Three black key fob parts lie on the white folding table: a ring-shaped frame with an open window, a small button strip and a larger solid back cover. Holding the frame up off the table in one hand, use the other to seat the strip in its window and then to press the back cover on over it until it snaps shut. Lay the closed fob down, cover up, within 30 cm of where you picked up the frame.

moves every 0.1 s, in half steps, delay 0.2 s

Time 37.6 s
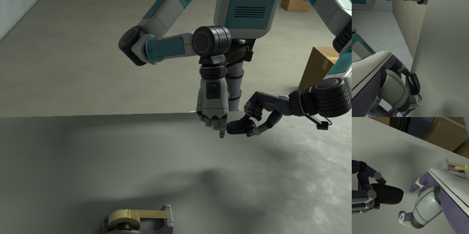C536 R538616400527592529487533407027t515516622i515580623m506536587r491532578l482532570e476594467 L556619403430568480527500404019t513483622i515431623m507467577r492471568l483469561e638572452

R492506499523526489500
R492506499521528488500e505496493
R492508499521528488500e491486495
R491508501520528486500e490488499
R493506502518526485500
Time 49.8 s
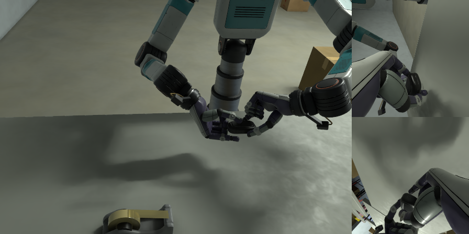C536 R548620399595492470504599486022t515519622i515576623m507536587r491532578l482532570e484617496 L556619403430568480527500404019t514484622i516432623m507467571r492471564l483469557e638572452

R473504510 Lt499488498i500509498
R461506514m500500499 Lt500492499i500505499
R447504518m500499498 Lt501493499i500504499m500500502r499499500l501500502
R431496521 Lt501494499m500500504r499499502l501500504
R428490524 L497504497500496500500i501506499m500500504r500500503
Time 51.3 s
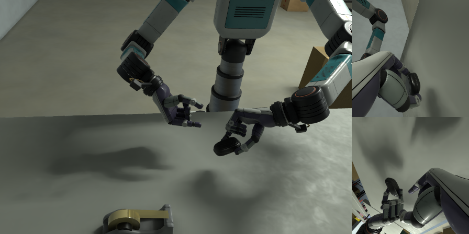C536 R522615407595492470504599486022t515519622i515576623m506536587r491532578l482532570e471611506 L543629392445570455563500423019t513483622i515431623m507467575r492470568l483469561e632578453

L475546481500476500500t501487498
L487548489498486499500
L495538496498494499500l501500500
L498524499t500491498i500509498
L500516500t500494499i500505499m500500501r500500499l501500501
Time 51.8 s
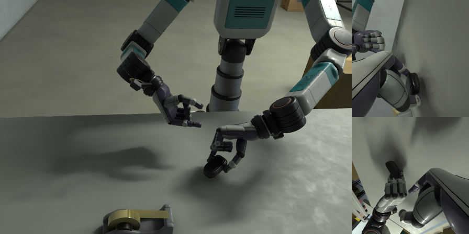C536 R522615407595492470504599486022t515519622i515576623m506536587r491532578l482532570e471611506 L537640386456571444579500438018t514483622i516431623m507467571r492471564l483469557e625582454

L500510500m500500503r500500501l501500503
L500506500m500500504r500500502l501500504
Lt501494499m500500504
hold
Lr499500501l501499502
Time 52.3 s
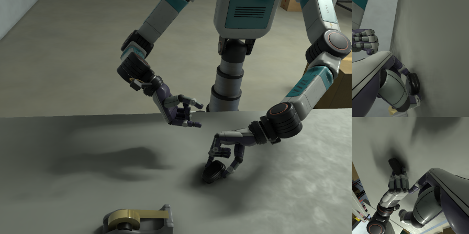C536 R522615407595492470504599486022t515519622i515576623m506536587r491532578l482532570e471611506 L537643386457570444579500439019t513483622i515431623m507467575r492471567l483470560e622584455

hold
Lt500497500i500503500l500500501
Lt500499500i500501500r500500499l500500499
Lt500501500i500499500
hold
Lt500501500i500499500
Lt500501500i500499500
Lt500505500i500495500
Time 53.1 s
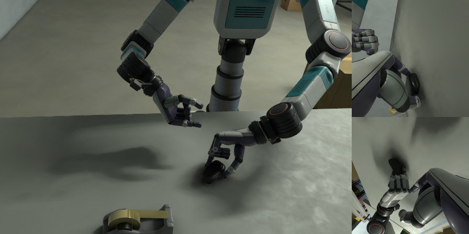C536 R522615407595492470504599486022t515519622i515576623m506536587r491532578l482532570e471611506 L537643386457571444579500439021t513484622i515429623m507467576r492471568l482469560e623584455

Lt501507500i500487500m500499503r500499503l500500502
Lt502508500i501482499r500499507l500499507
Lt502506500i500487499m499499503r500499507l500499507
Lt502505500i500496500m499498508
Lt503503500i500502500r499499503l500499502
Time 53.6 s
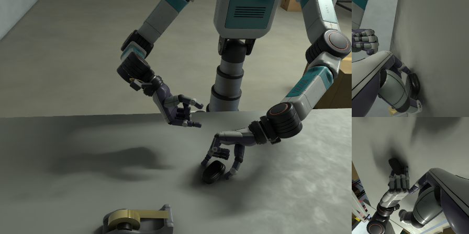C536 R522615407595492470504599486022t515519622i515576623m506536587r491532578l482532570e471611506 L537643386457571444579500439037t513492622i515414623m507466578r492470573l482469564e623584455

Lm500498506l500499502
Lr500500502l500499503
Lr500500501l500500503
Lt503501500l500500501
L502500501t503500500l500500501
L503490503e515486493
L504476506e527478490
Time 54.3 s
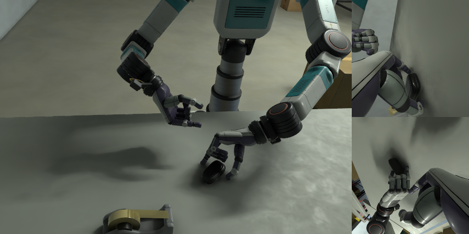C536 R522615407595492470504599486022t515519622i515576623m506536587r491532578l482532570e471611506 L537643386457570444579500439041t514495622i515414622m506464587r491469578l482468570e623584455

L507460509t500499500e540472488
L515448518t499498500e556464490
L524432529t499497500e573450489
L527422537t499497500e577442493
L527426537e569442496
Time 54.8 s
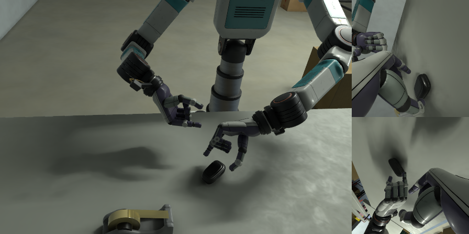C536 R522615407595492470504599486022t515519622i515576623m506536587r491532578l482532570e471611506 L539635389457571444579500439040t516494622i515414622m506464587r491469578l481468570e631579453

L523438531e553450499
L517456523e538462500
L510472514
hold
hold
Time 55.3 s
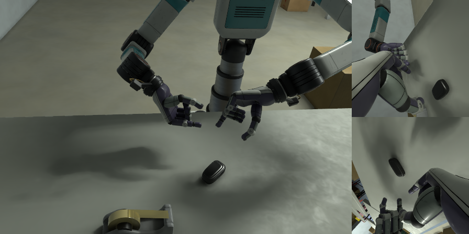C536 R522615407595492470504599486022t515519622i515576623m506536587r491532578l482532570e471611506 L545616397457570444579500439037t515491622i515414622m506464587r491469578l481468570e648565453

hold
hold
hold
hold
hold
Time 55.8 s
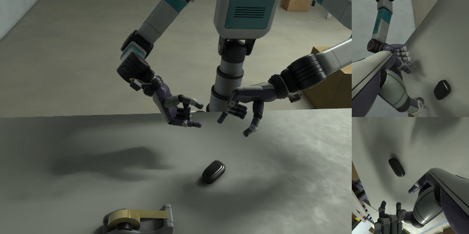C536 R522615407595492470504599486022t515519622i515576623m506536587r491532578l482532570e471612506 L546615398457571444579500439037t515491622i515414622m506464587r491469578l481468570e649564453

hold
hold
hold
hold
hold
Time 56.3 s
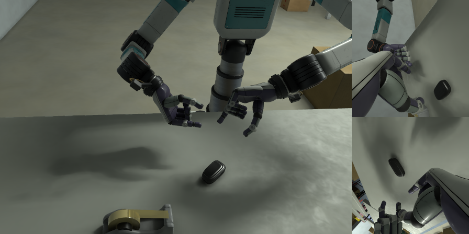C536 R522615407595492470504599486022t515519622i515576623m506536587r491532578l482532570e471612506 L546615398457571444579500439037t515491622i515414622m506464587r491469578l481468570e649564453

done
